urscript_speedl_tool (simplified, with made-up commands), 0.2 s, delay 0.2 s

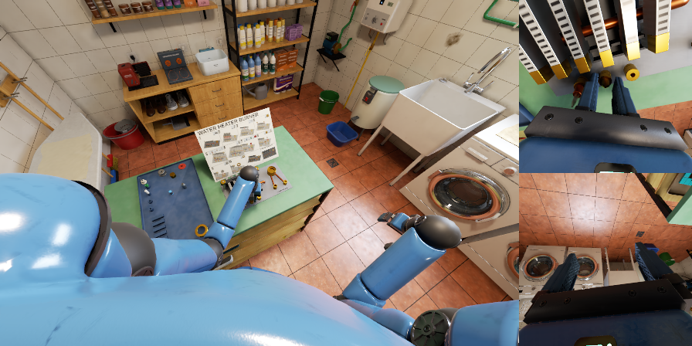R 481 611 185, 30 90 31, -70 -1 71, 94. L -42 804 393, 0 100 0, 100 0 1, 26. Base. Camera 1718, 0 82 57, 100 0 0

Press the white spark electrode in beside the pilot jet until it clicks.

right: speedl(in_tool([0.000, 0.000, 0.000, 0.00, 0.00, 0.00]), a=5)
right: rq_move(0)
left: speedl(in_tool([0.001, -0.010, -0.106, 0.00, 0.00, -0.04]), a=5)
left: rq_move(185)
set_base([0.000, 0.000, 0.00])
